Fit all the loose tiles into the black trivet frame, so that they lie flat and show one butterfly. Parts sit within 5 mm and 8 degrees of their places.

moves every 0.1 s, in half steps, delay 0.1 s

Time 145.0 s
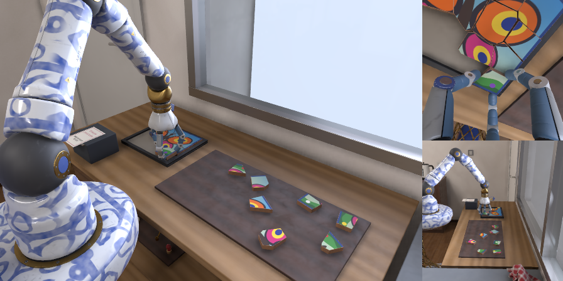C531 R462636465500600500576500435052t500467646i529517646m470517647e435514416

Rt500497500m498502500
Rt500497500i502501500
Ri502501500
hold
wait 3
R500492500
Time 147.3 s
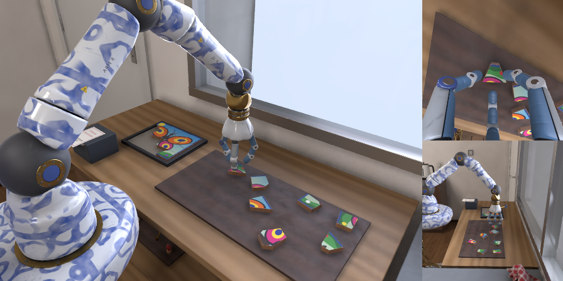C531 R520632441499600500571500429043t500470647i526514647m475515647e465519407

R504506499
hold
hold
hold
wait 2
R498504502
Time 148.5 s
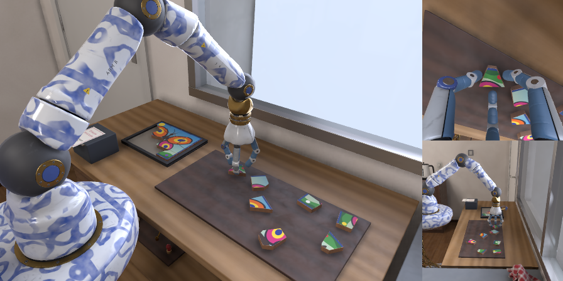C531 R520635441500600500571500430043t500470647i526514647m475515647e467522409

R500510500
R500510500t500506500i495498500m504497500
R500508500
R500506500t500506500i495497500m505497500
Rt500502499i499499499m501500499
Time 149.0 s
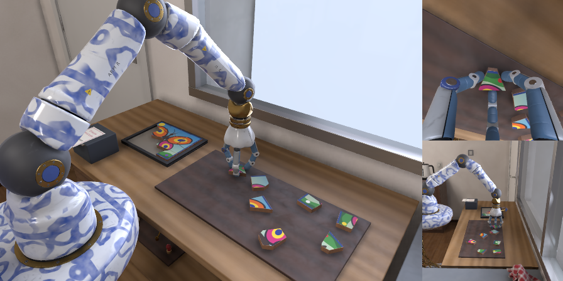C531 R520637441500600500571500430035t500475647i522513647m477513647e467523409

Rt500504498i496498498m504498498
hold
Rt500504499i496497499m505497499
hold
hold
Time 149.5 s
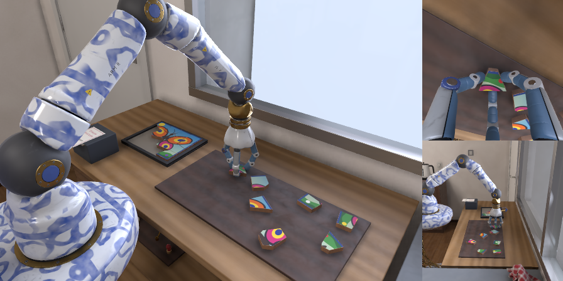C531 R520638441500600500571500430033t500476646i521512646m478513646e467523409

R500486500
R498474500e496486487
R496462501500496500500
R491456505500486500500
R474464514500466500500
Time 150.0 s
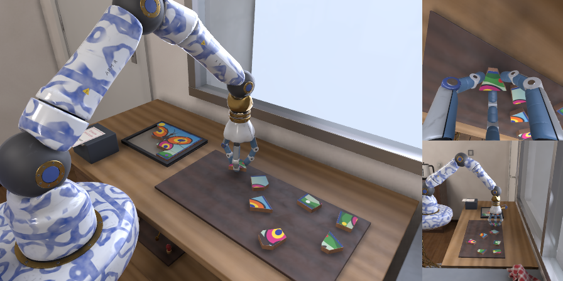C531 R520632441500600500573500431033t500476647i521512647m479513647e466520407

R454480523500444500500
R435492530498422500500i495498498m504497498
R423498537500406500500
R417500540500398502500t500504499m504496498
R415498539500394502500
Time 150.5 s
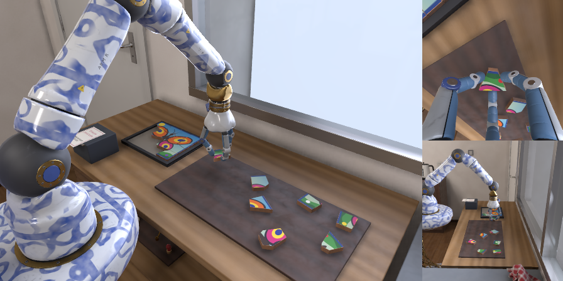C531 R504628449501600500600500491033t500476647i521512646m478512647e461514405

R413498539500394500500
R413498541500396500500m505497498
R415500541500396502500
R415500539500396502500
R415498539500396500500
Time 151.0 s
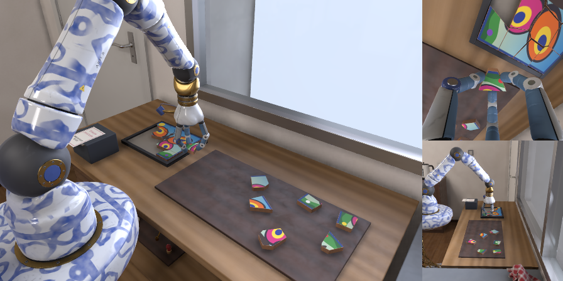C531 R481628460500600500562500578033t500476647i521512646m478512647e456512405

R413498539500396500500
R417506538500398502500
R423512537500406502500
R439518529502426500500
R455520519502446500500
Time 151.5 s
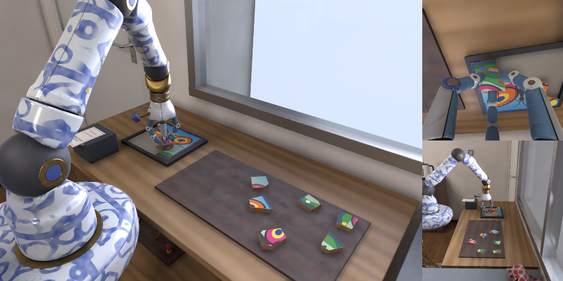C531 R458630470500600500470500595033t500476647i521512646m478512647e453515409

R476520510500470502500
R491516505500488502500
hold
Ri497498499
hold
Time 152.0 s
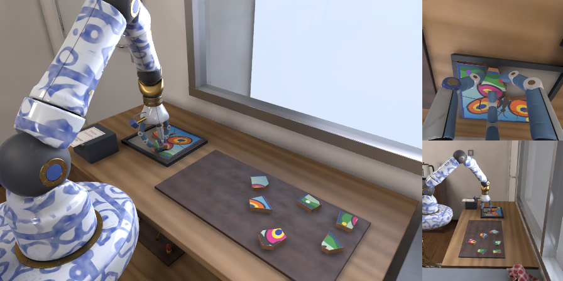C531 R455634472500600500456500590033t500476647i521512646m478512647e454517412

hold
hold
R500502500500498498500
R498504498
R496506497500498500500
R498508500
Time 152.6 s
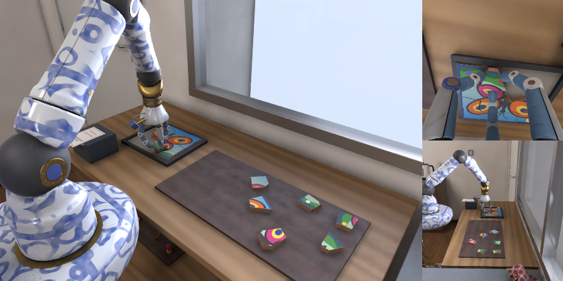C531 R455635471500600500455500590033t500476647i521512646m478512647e454517412

R502508500
R502506500500498500500
R504502501
R504500501
R498500500
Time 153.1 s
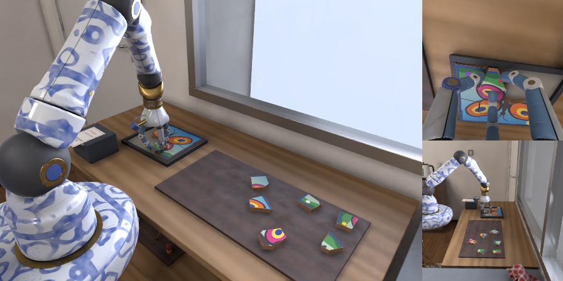C531 R455636471500600500455500589033t500476647i521512646m478512647e454518413

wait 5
R502500500
hold
R502500500
Rt500503499i497498499m503498499
Rt500501500i499499500m501499500
Rt500499500i501500500m499500500
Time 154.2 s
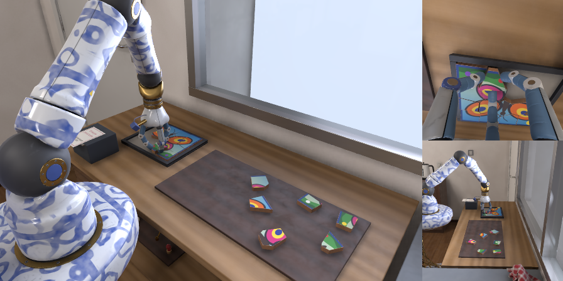C531 R455636472500600500455500589033t500476647i521512647m478512647e454518413

Rt500498500i501501500m499501500
Rt500498500i502501500m498501500
Rt500497500i502501500m498501500
hold
Rt500497500
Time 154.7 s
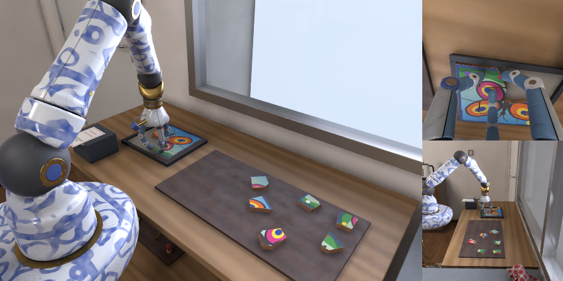C531 R455636472500600500455500589038t500474647i523514647m476513647e454518413

hold
hold
hold
Rt500501500
Rm499501499
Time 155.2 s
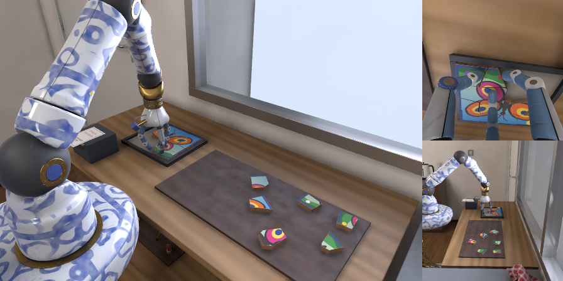C531 R455636472500600500455500589040t500472647i524514647m476514647e454518413

hold
hold
Rm501499500
R500494500
R500486500
R503478496500502500500t500493500i505503500m496503501
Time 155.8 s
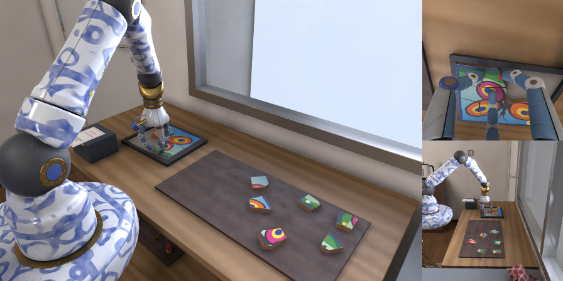C531 R455635472500600500455500589039t500473647i524514647m476514646e454518412

R507470493500506500500t500491500i507504500m493504501
R520472477500512500500
R538482451500524500500t500497500
R558490426500536500500m498501500
R575494406500546500500
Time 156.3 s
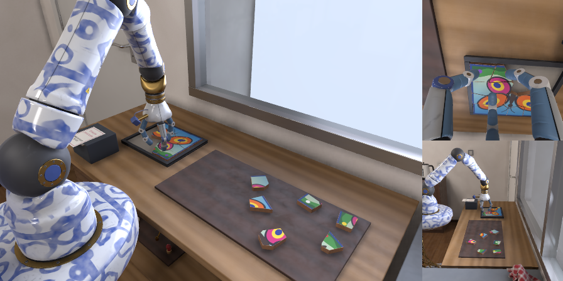C531 R460629466500600500464500593054t500464647i530518647m470517647e454512406

R585498394500554500500
R589500386498556500500
R589500386498556502500
R588500388498556500500
R590500389498556500500
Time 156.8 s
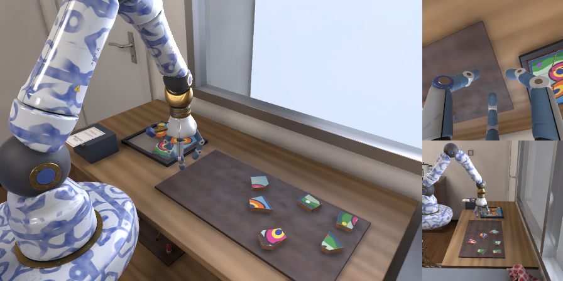C531 R484629435500600501517500599055t500464647i531518647m469518647e460504388

R588500388498556500500
R591498387498556500500
R589498386498556500500
R588500388498556500500
R589502386498556500500
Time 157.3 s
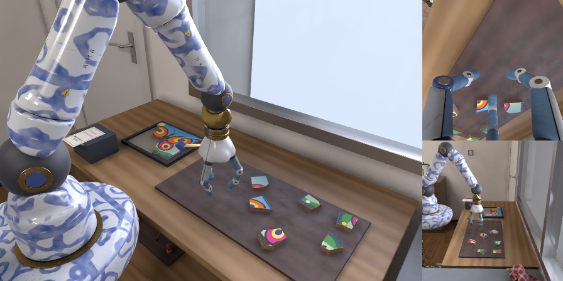C531 R508629405499600500564500576055t500464647i531518647m469518647e467503376

R588502388498554498500
R585506394498552498500
R573512408498546500500
R553516429500536500500
R533516457500522498500
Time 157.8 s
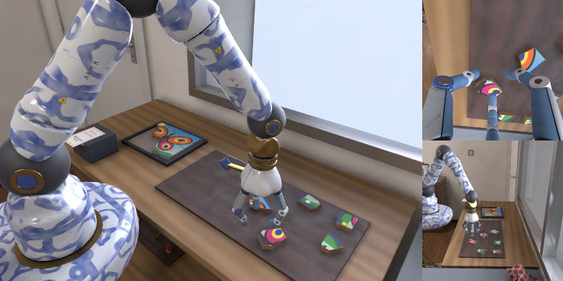C531 R528630379499600500591501542055t500464647i531518647m469518647e475508369

R516512478498510498500
R505508495
hold
hold
hold
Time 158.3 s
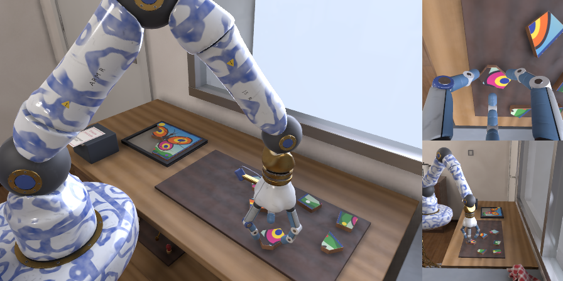C531 R533633373500600500595500532055t500464647i531518647m469518647e479510367

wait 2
R500502500
R502506498
R502510498
R500512500
R498510500
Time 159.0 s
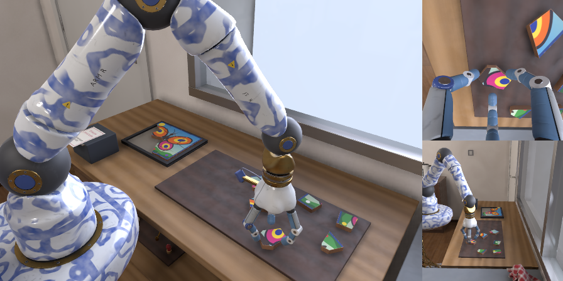C531 R533635373500600500595500532055t500464647i531518647m469518647e480511368

R500510500
R500510500t500506500i495497500m505497500
R500510500
R500508500t500506500m505497500
R500504500t500502499i498499499m502499499
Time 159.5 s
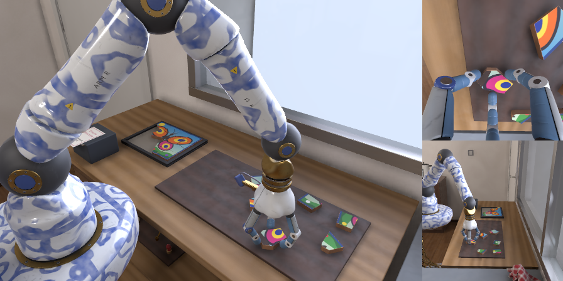C531 R533637373500600500595500532048t500468647i528516647m472516647e482512368

Rt500504499i495497498m505497498
hold
Rt500505499i494497498m506497498
Rt500504499
hold
R500494500
R500482500
R497468504500498500500
